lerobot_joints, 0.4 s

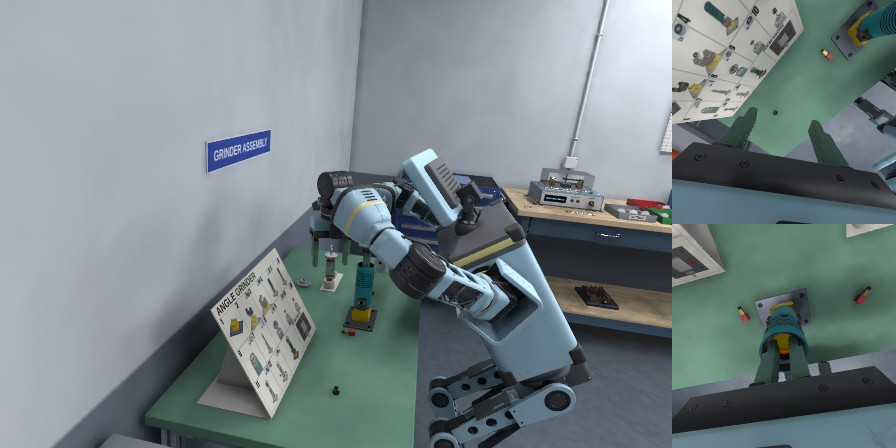R joints 151 7 -94 91 -64 89 83, 449 39 193, 0 0 -100, -1 -100 0, 14. L joints 158 45 -92 82 -69 115 -20, 521 311 314, -1 1 -100, -87 -49 0, 72. Torso joints 291. Base. Camera 328 1366 755, 17 -94 -30, -98 -19 7
{"right_j1.pos": 150.7, "right_j2.pos": 6.8, "right_j3.pos": -93.9, "right_j4.pos": 90.6, "right_j5.pos": -63.9, "right_j6.pos": 89.4, "right_j7.pos": 83.5, "right_grip.pos": 13, "left_j1.pos": 157.8, "left_j2.pos": 45.4, "left_j3.pos": -92.0, "left_j4.pos": 81.9, "left_j5.pos": -68.6, "left_j6.pos": 114.9, "left_j7.pos": -20.1, "left_grip.pos": 66, "t1.pos": 291.2, "forward.pos": 0.0, "left.pos": 0.0, "turn_left.pos": 0.0}

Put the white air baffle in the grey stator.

{"right_j1.pos": 149.6, "right_j2.pos": 7.0, "right_j3.pos": -94.7, "right_j4.pos": 91.6, "right_j5.pos": -64.9, "right_j6.pos": 88.1, "right_j7.pos": 84.0, "right_grip.pos": 16, "left_j1.pos": 157.7, "left_j2.pos": 45.4, "left_j3.pos": -92.0, "left_j4.pos": 81.9, "left_j5.pos": -68.6, "left_j6.pos": 114.9, "left_j7.pos": -20.2, "left_grip.pos": 66, "t1.pos": 291.2, "forward.pos": 0.0, "left.pos": 0.0, "turn_left.pos": 0.0}
